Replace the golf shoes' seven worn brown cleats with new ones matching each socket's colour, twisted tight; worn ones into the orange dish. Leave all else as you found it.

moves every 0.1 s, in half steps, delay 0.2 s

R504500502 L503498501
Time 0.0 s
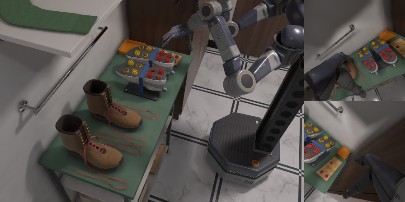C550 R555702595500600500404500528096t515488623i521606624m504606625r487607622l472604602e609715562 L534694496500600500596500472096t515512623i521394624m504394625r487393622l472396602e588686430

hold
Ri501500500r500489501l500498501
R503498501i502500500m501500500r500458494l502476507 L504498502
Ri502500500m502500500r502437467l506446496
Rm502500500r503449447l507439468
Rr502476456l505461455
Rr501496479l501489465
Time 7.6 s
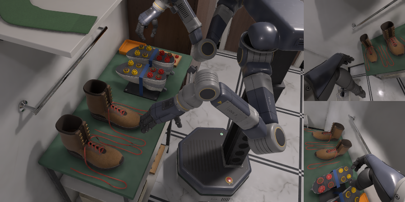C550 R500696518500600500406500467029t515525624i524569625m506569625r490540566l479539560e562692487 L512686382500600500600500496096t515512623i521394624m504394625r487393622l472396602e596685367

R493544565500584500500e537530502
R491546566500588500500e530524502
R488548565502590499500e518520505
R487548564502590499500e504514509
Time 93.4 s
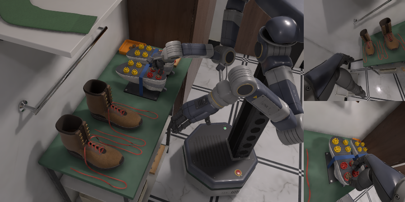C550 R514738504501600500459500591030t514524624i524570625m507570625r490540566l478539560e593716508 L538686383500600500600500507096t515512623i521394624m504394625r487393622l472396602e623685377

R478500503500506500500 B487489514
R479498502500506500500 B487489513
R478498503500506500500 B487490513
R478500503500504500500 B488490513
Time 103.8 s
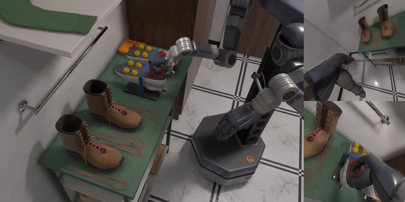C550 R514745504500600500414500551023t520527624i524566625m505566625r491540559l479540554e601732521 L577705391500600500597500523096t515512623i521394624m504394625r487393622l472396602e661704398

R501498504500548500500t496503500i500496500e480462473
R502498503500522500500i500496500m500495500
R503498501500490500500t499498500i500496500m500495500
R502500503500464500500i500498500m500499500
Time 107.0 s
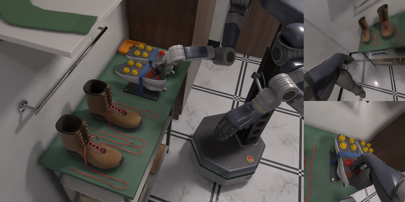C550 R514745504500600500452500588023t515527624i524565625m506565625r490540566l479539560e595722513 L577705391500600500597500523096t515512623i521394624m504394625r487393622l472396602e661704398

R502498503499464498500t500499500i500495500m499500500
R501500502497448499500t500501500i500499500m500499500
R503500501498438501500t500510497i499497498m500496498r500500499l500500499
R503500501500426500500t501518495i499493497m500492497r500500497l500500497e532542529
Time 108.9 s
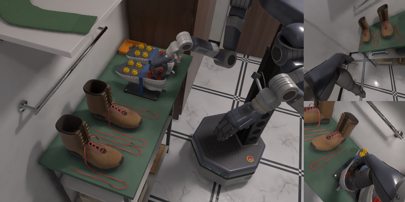C550 R514745504500600500400500509015t515530624i524561625m506561625r490541557l478542552e602735525 L577705391500600500597500523096t515512623i521394624m504394625r487393622l472396602e661704398

R501508504500412500500t500512497i498494498m500495498
R501508504499410498500t499510497i499495498m500496498e472502516
R501508504499410498500t499509498m500496499e461494509
R501506504499410498500i499496499m500497499e451486509
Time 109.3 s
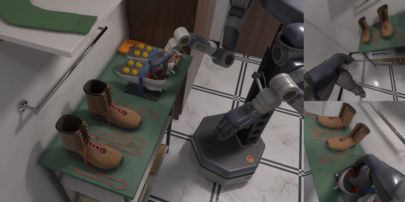C550 R514745504500600500406500467016t516530624i524561625m506561625r490543556l478542551e600737529 L577705391500600500597500523096t515512623i521394624m504394625r487393622l472396602e661704398

R502504503500408500500t499508498i499496499
R502504503500408500500
R501504504499410498500
R501502504499416498500l501500501
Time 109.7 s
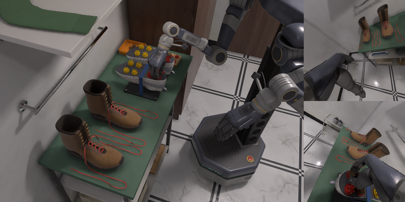C550 R514745504500600501447500415017t515529624i523561625m506561625r490543556l478542551e590734531 L577705391500600500597500523096t515512623i521394624m504394625r487393622l472396602e661704398

R501502504498446501500t499507498m500497499r500500501
hold
hold
hold
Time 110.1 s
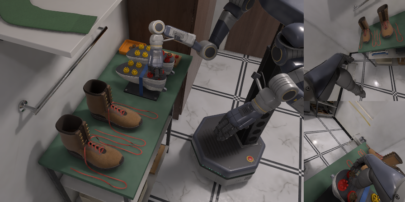C550 R514745504500600500500500400017t515530624i524561625m506561625r490543556l478542551e578728534 L577705391500600500597500523096t515512623i521394624m504394625r487393622l472396602e661704398

R501488504t500509498m500496499
R500474507501502497500t500511497i499495498m500495498
R491460523500508500500i499494498e483480492
R482454545500518500500r500500499
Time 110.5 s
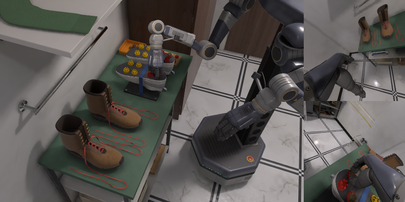C550 R514745504500600500501500400017t515530624i524561625m506562625r490543557l478542552e577728534 L577705391500600500597500523096t515512623i521394624m504394625r487393622l472396602e661704398

R471470579500532500500i499495499l500500499
R459488604500542500500
R454500615500546500500t502511497
R452500616500546500500
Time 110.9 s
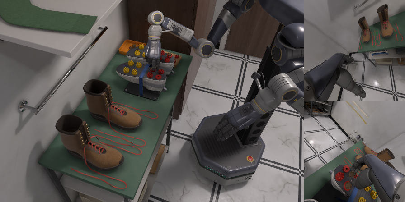C550 R510737514500600500487500401016t514530624i523561625m506562625r490543556l478542551e573725534 L577705391500600500597500523096t515512623i521394624m504394625r487393622l472396602e661704398

R454500615500546500500e475492531
R454498615500548500500e474488529
R454498615501548502500e473488532
R454500615503546501500
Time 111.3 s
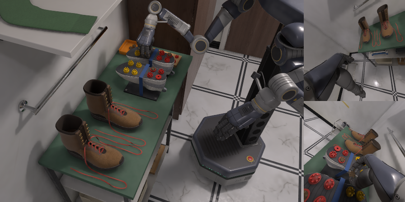C550 R499737538501600499454500411016t514530624i523561625m506562625r490543556l478542551e568725542 L577705391500600500597500523096t515512623i521394624m504394625r487393622l472396602e661704398

R454500615500546500500
R454500615500546500500
R454498615501546502500
R455500614501546502500
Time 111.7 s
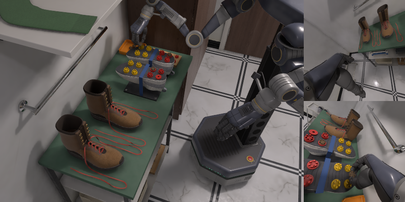C550 R488737563501600499426500433016t514530624i523561625m506562625r490543556l478542551e562722550 L577705391500600500597500523096t515512623i521394624m504394625r487393622l472396602e661704398

R454506612501548502500e475474538
R455518606501546502500
R464550586501536502500
R476584564501526502500
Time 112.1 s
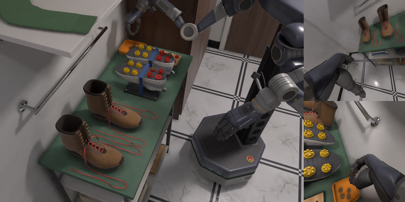C550 R478738588501600499407500463016t514530624i523561625m506562625r490543556l478542551e556717560 L577705391500600500597500523096t515512623i521394624m504394625r487393622l472396602e661704398

R487610535503514501500
R495616511
R502600499501500502500
R503574498
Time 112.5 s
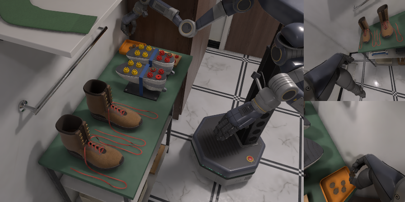C550 R471754602501600499401500483016t515530624i523561625m506562625r490543556l478542551e557719566 L577705391500600500597500523096t515512623i521394624m504394625r487393622l472396602e661704398

R503540498
R503512498500500500500
R502500499
hold
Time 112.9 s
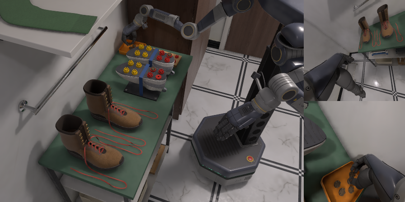C550 R471770602500600500401500484016t515530624i523561625m506562625r490543556l478542551e560723568 L577705391500600500597500523096t515512623i521394624m504394625r487393622l472396602e661704398

R502502499
R503522498
R502544496
R502552499
